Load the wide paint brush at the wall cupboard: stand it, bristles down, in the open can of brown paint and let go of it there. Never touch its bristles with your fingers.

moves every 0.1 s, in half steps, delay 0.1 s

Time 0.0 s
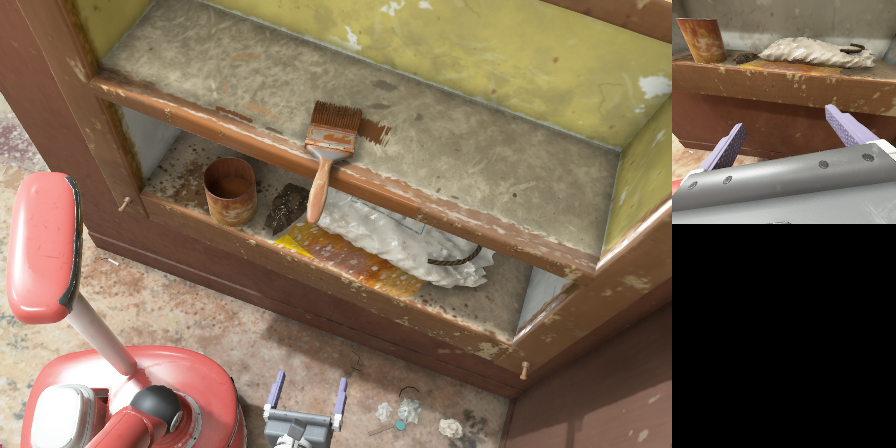C561 R510771316522525594596475484110e410768261

hold
R499494502
R499480502e500482500
R500464500e500464500
R500454500e500456500
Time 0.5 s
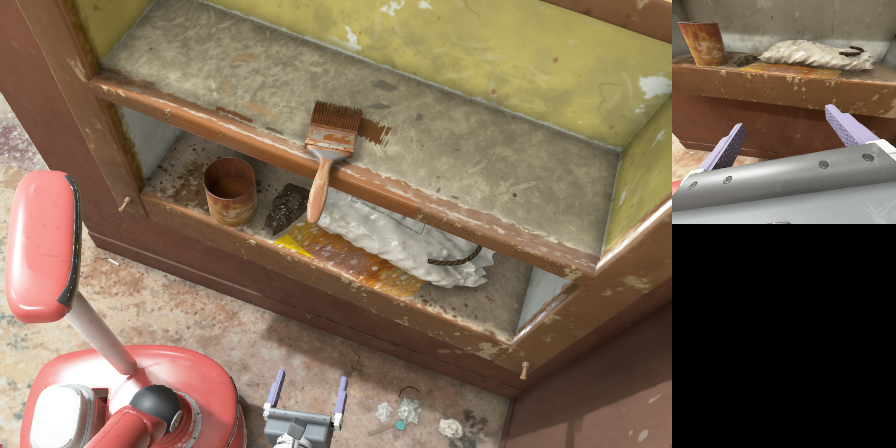C561 R510768316522525594596476484110e410766261

R499454502e499458502
R499460502e500460500
R500476500e499468497
hold
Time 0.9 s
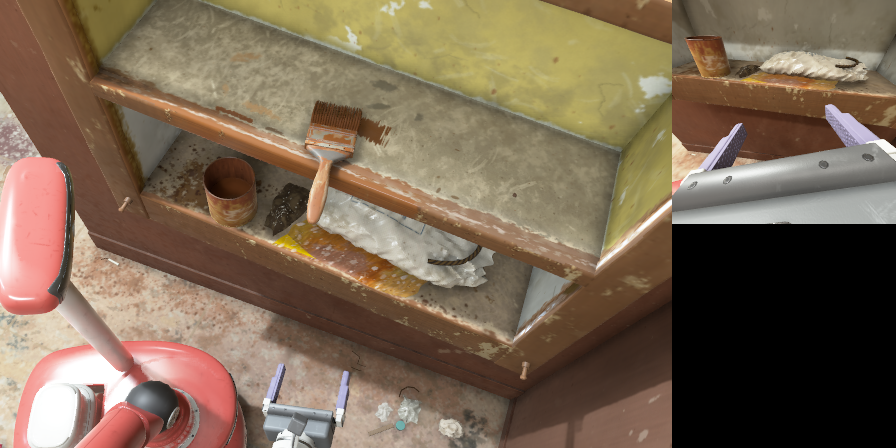C561 R510759316522525594596476484110e410757261

hold
hold
hold
R499498502
Re501504494
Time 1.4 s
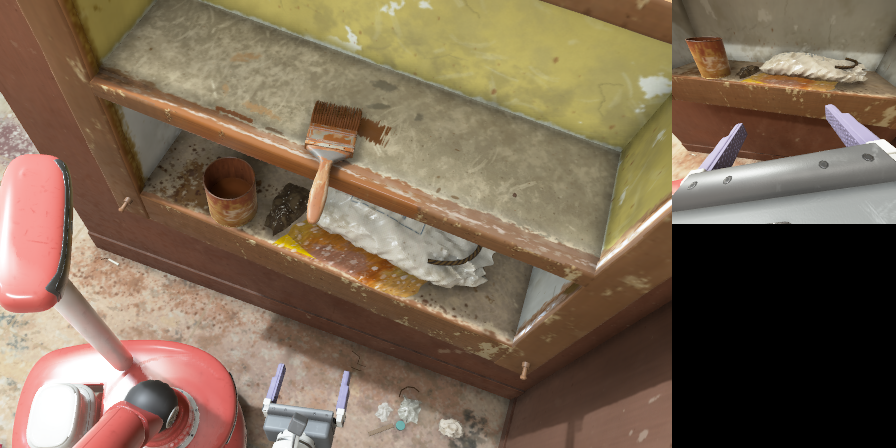C561 R510759316522525594596476484110e410755261

Re503514479
Re503522469
R498498499499498493460e506528463
R499498502490488456460
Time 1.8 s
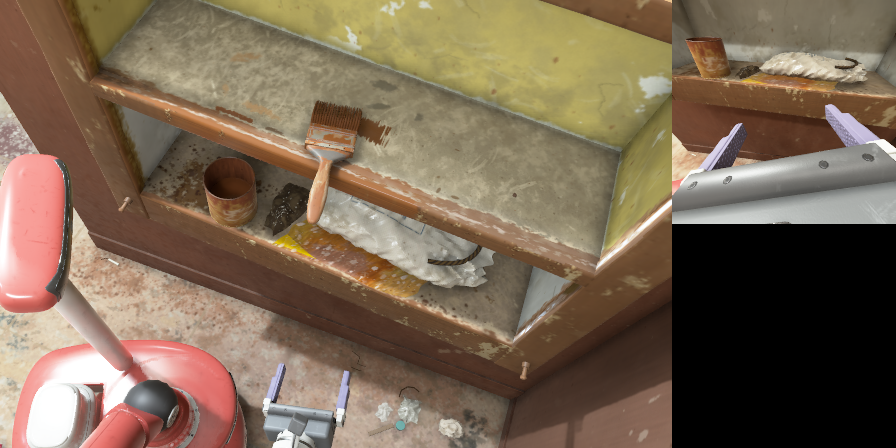C561 R510758316522525594596475484108e411758257

R499500502480478418460e516546446
R499500502475474401470
R498498499477472397500
R499498502475472396500e532558444
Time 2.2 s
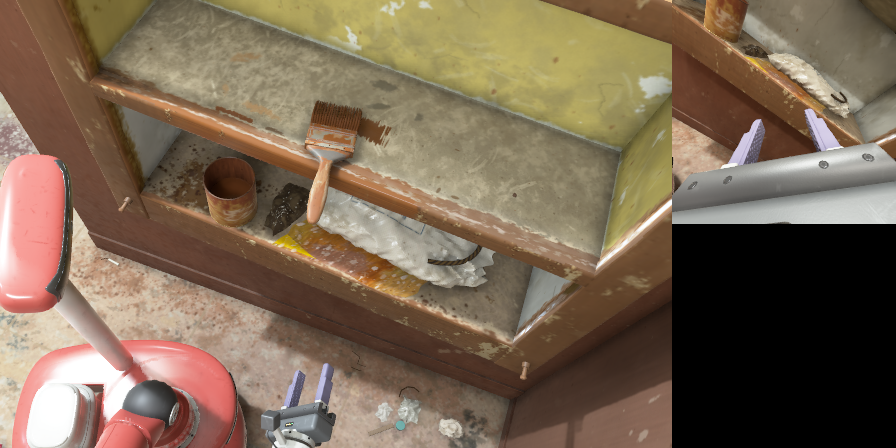C561 R510758316523526594565424505056e414767247

R499500502475472396500
R499500502475472396500
R499498502476474403500
R496490505481482436500
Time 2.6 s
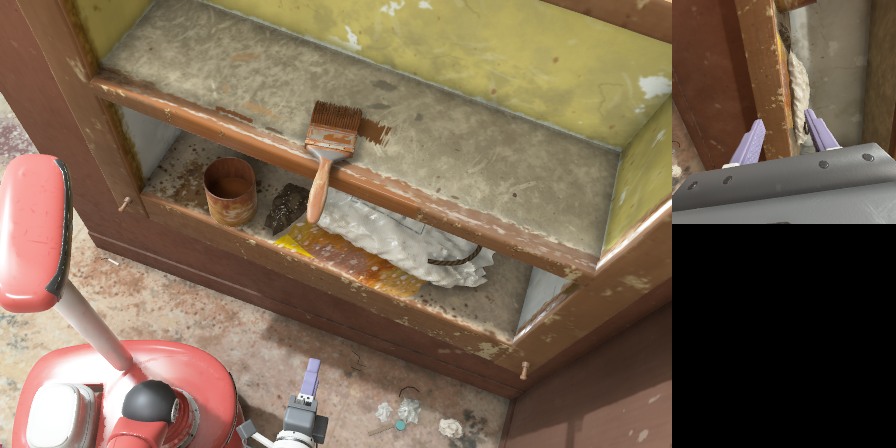C561 R510759316523526594491405528056e421779236

R493482510484494468500
R489476519480500482500
R487474527476500480500
R488476536473500477500e497460531
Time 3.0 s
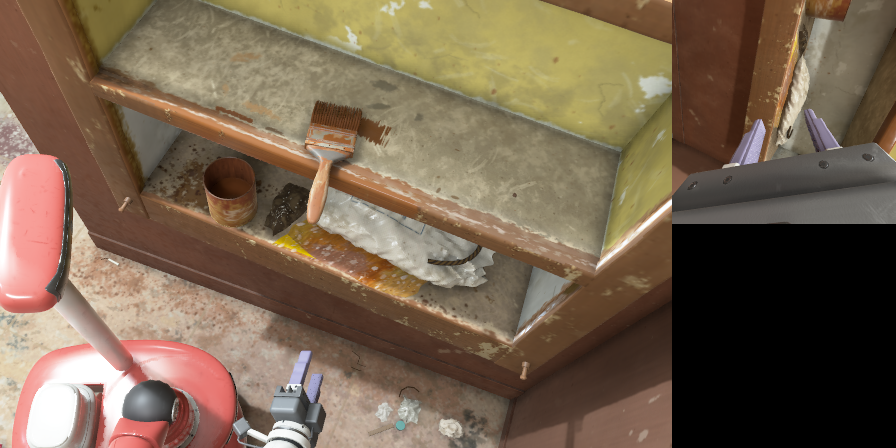C561 R508755319525533591465416541056e424779236

R489480543471500476500e496458533
R489484548470500475500e492456536
R490490550470500475500
R491494553471502476500
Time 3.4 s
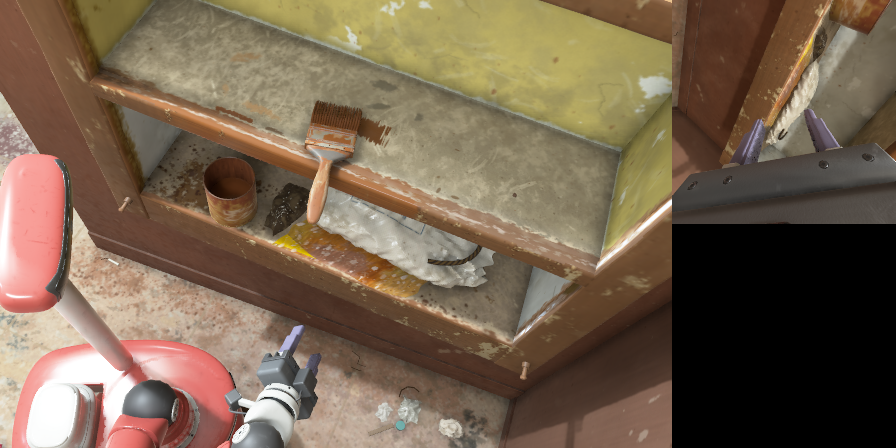C561 R506751328533547582450435557056e423770243

R492494556471500476500
R491494558471500476500
R492496556472500474500
R491494558470500473500
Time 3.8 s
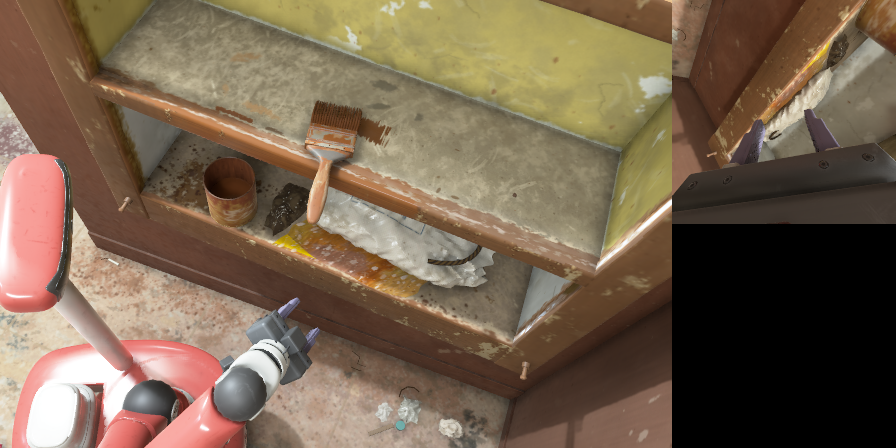C561 R504750340542557570441458569056e419761252

R492492556470500475500e489466548
R490492555471500476500e492468547
R490488550472500474500e487470547
R492484547472500474500e488472550
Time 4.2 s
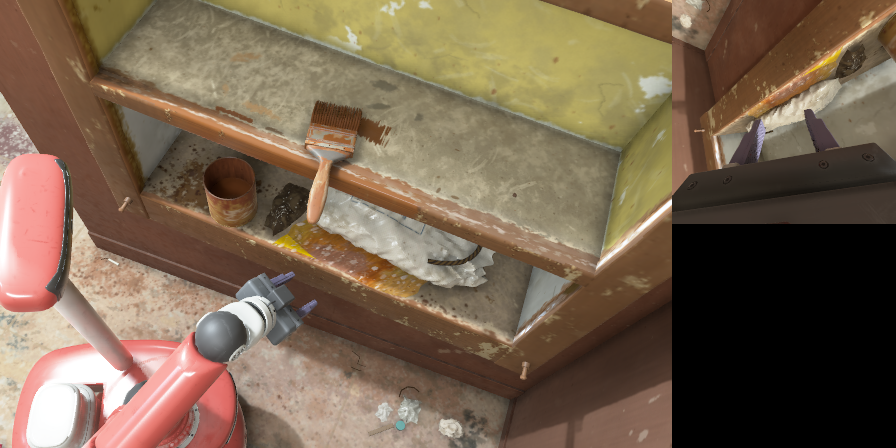C561 R503748352554562557435487575056e417753263

R491482544471500476500e490474550
R490478541471500476500e493476549
R489474539470500473500e493478548
R489468534470500473500e494482546
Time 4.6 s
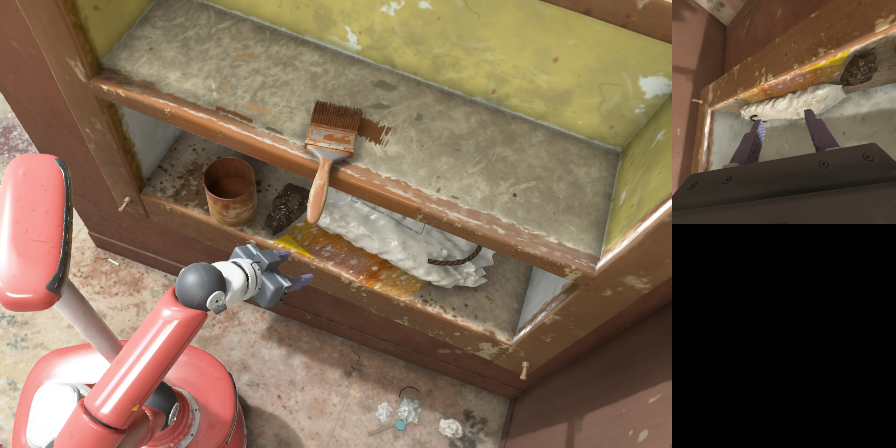C561 R501744362565562543436516575056e415747274

R488464530471502476500e497482545
R488460525471502476500
R488456521472500474500
R488450516472500474500
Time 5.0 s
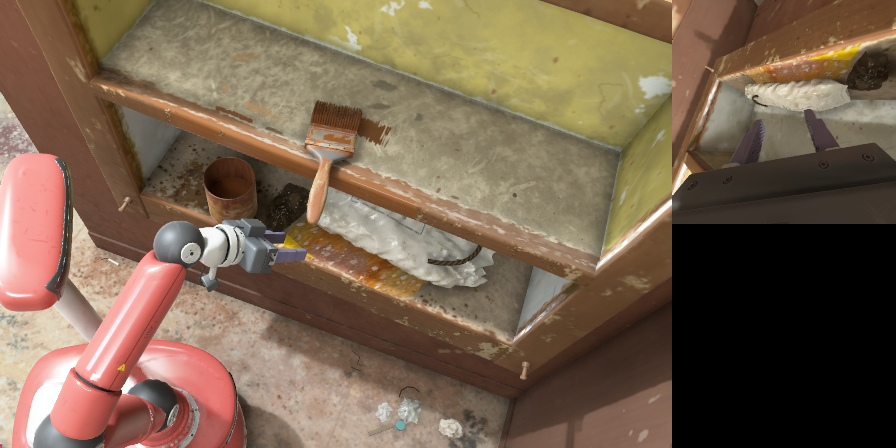C561 R498736368577557529442544569056e414743283

R488446512471500476500
R490444508471500476500
R489440504470500473500
R489438499470500473500
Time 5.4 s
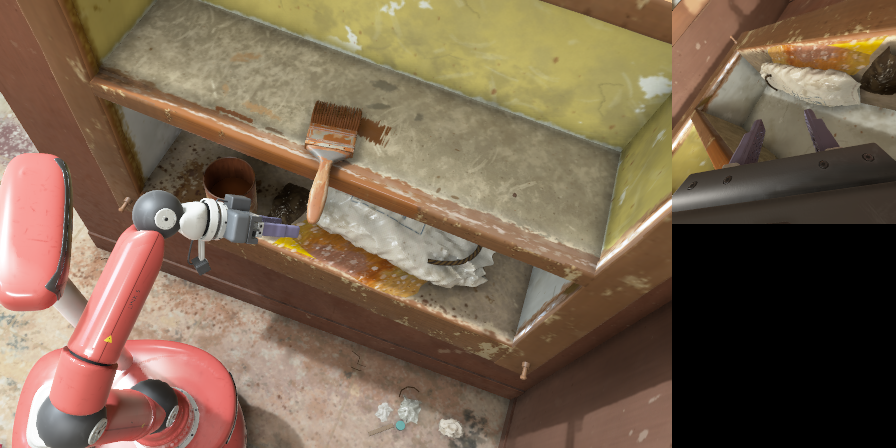C561 R496724371587546518452568556056e414741291

R488436497471500476500
R490434493471500476500
R491432491472500474500
R492432488472500474500e509498515
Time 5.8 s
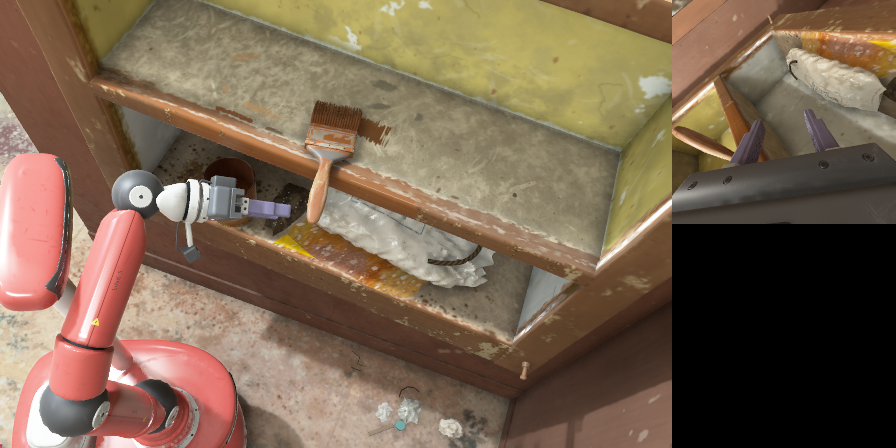C561 R493710371594533510466586539056e414740296

R495434487470502473500e510498511
R498432486470502473500e509498509
R497430483472500474500e511498505
R503432479473500477500e510498502
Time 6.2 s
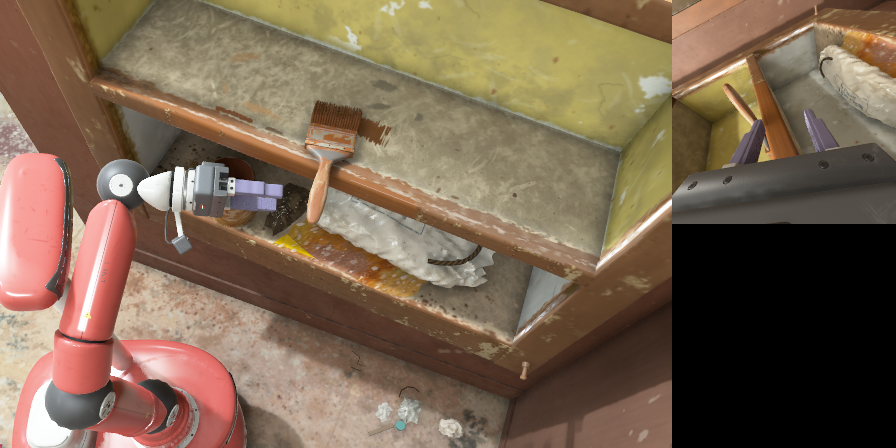C561 R492696368599515504484597518056e416739299

R508438482475500478500
R515456487482500483500
R518474490487500490500
R511488494494500495500
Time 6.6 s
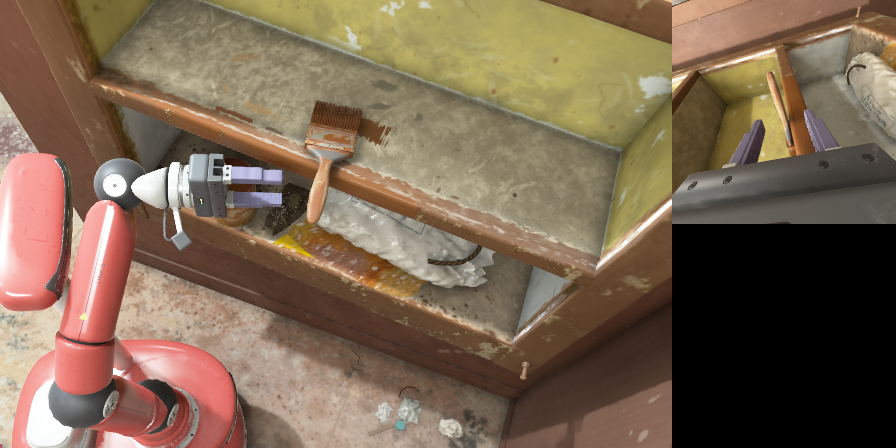C561 R494684365600502502498600502056e417739299

hold
hold
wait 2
R502500496
hold
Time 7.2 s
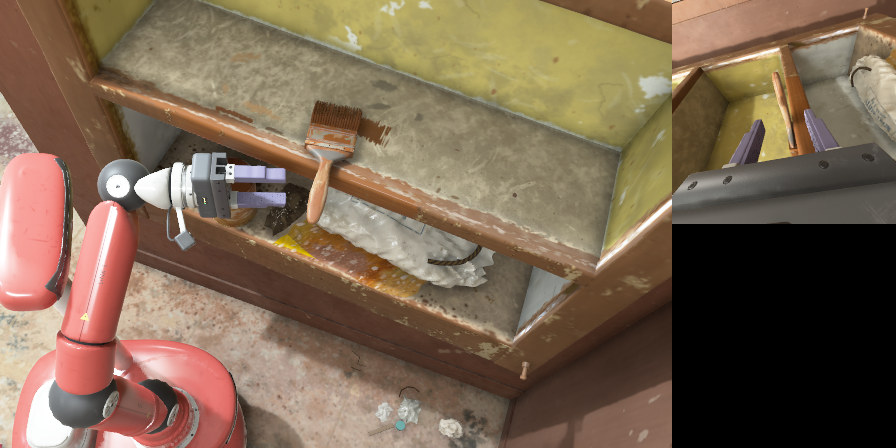C561 R495683365600500503500600500056e417739299

hold
hold
R515498496
R534498498
R554500498
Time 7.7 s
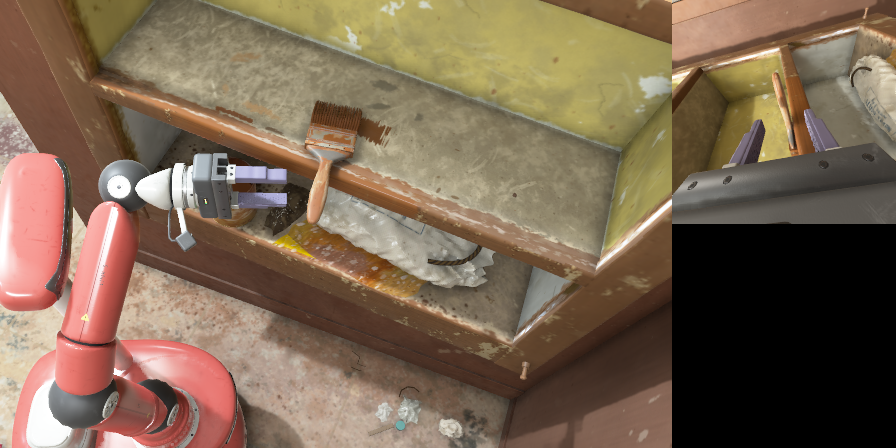C561 R496683365600500503500600500056e417739299

R564500499
R561500497
R551498499
R538498498
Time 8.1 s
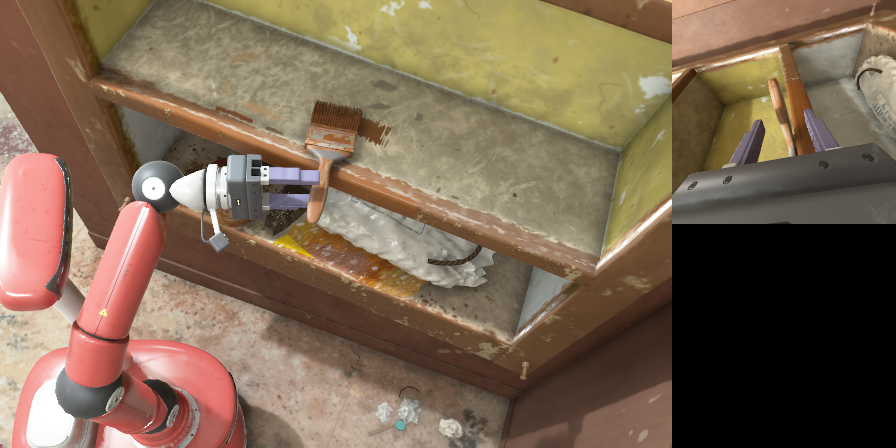C561 R509684365600501502499600500056e419739303

R529500498
R515498496501500498500
R503498497
hold
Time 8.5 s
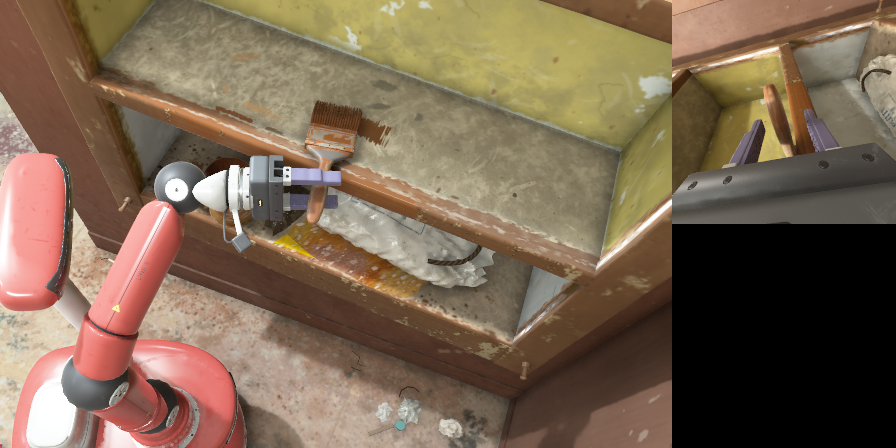C561 R515683365600500503500600500056e421738306

R499498497500500500460
R499498497500500500460
R499500497500500500460
R498500499500500500465
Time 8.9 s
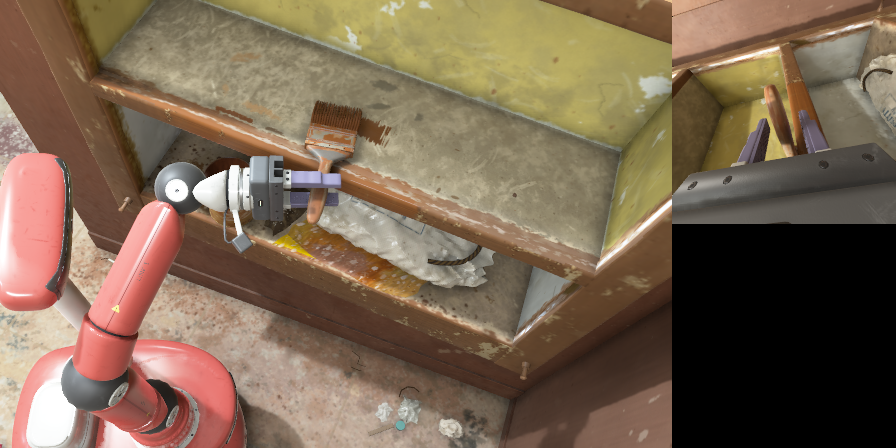C561 R515683365600500503500600500035e421738306

hold
hold
R501496498
R501488498
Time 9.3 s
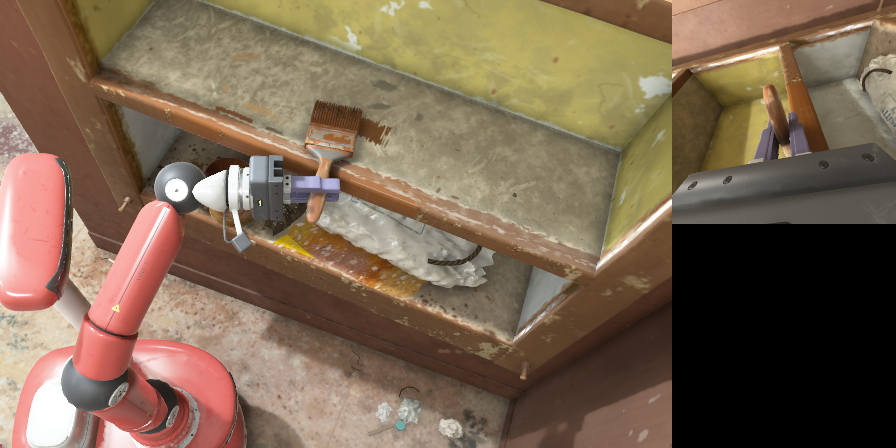C561 R515683365600500503500600500014e421738306

R499480497
R499476497
R499478497
R499486497
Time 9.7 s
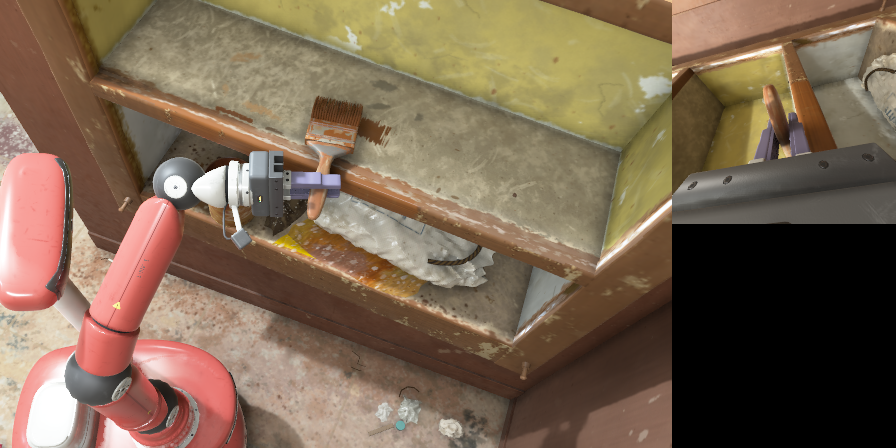C561 R515680365600500503500600500014e422738308

hold
hold
R496492485500494500500
R492484470500486500500
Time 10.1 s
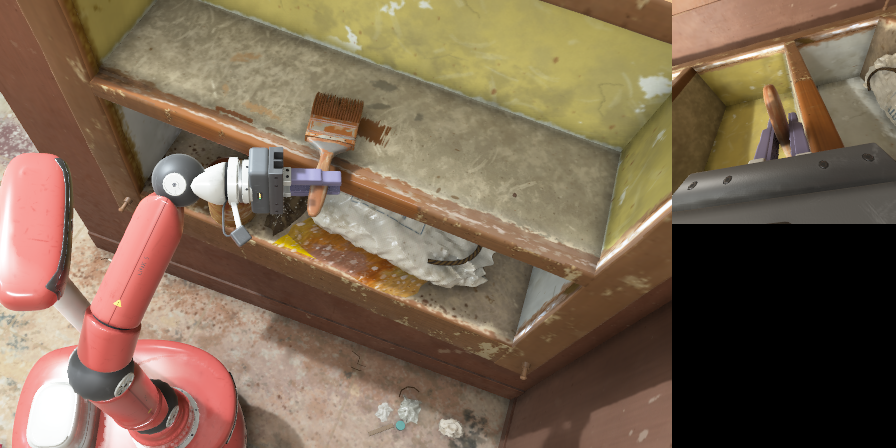C561 R515679365600500503500600500014e422738309

R481474451497476501500
R471472443496468500500
R464472435494466499500
R459476437492466498500
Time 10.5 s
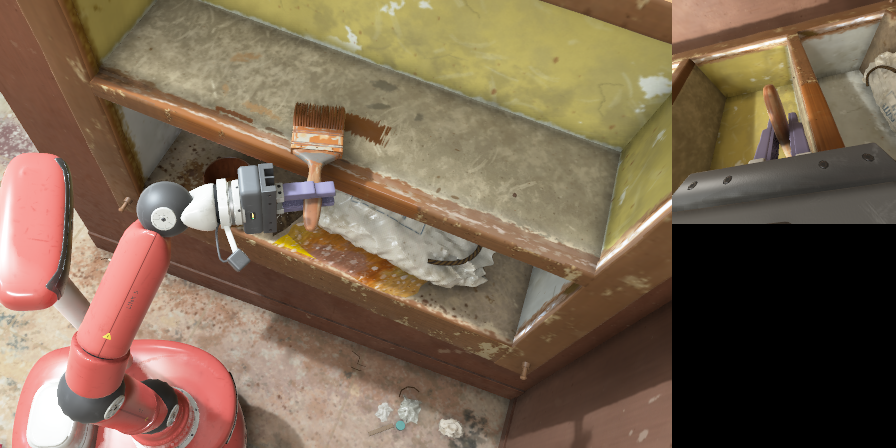C561 R511674356598501519500600497014e419739299

R455484444490466498500
R454494452487466499500
R456506467486466498500
R458518481485468495500e524528434
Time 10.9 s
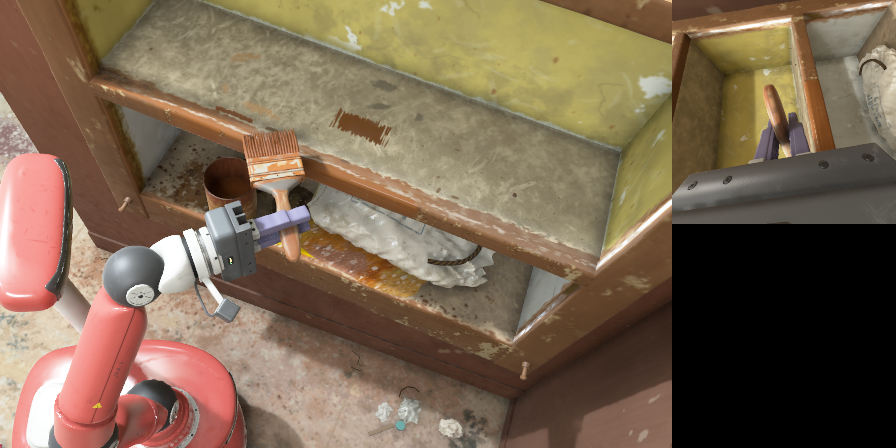C561 R502671344590502543503599489014e420743283

R463534499484470492500
R468546516480472491500
R474560541478474490500
R481570560477476487500
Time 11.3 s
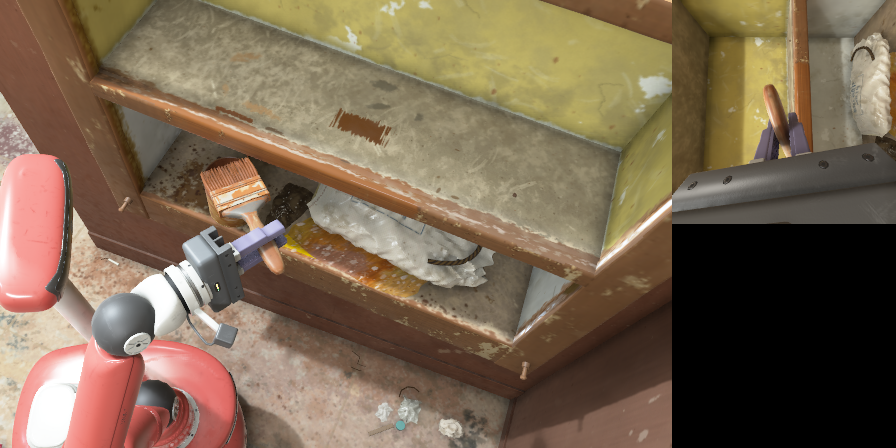C561 R494678343578505562512597478014e424749269

R490572570479480488500
R498572576481484489500
R503570580484486488500e524504496
R504566583484486488500
